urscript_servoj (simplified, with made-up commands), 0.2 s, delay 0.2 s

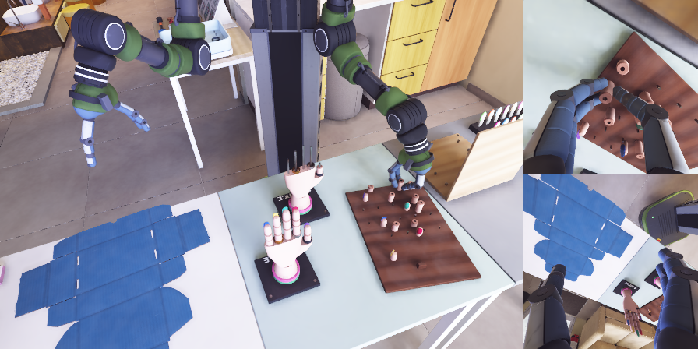R joints 3 14 115 -11 -91 -167, 565 -269 353, -1 0 -100, -94 35 0, 126, tips 0 -75 146, 12 74 147, -12 74 147. L joints 41 -17 96 -10 -47 -162, 300 422 39, -8 -10 -99, 59 80 -12, 6, tips 0 10 145, 12 -13 146, -12 -13 147. Torso joints 800. Base. Camera 1031 237 792, -67 -24 -71, -24 97 -10
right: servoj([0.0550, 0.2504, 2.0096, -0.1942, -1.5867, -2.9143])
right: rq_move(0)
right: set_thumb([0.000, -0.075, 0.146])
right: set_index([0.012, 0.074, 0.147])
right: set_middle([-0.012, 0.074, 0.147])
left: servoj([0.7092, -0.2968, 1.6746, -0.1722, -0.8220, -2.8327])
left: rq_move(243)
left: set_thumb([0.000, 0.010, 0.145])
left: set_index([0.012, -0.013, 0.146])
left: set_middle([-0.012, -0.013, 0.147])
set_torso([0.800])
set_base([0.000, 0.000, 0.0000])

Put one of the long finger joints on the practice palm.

left: servoj([0.5757, -0.3600, 1.8992, -0.2065, -1.0035, -2.7763])
left: rq_move(255)
left: set_thumb([0.000, 0.000, 0.141])
left: set_index([0.012, -0.005, 0.144])
left: set_middle([-0.012, -0.004, 0.143])
set_base([0.000, 0.000, 0.0001])
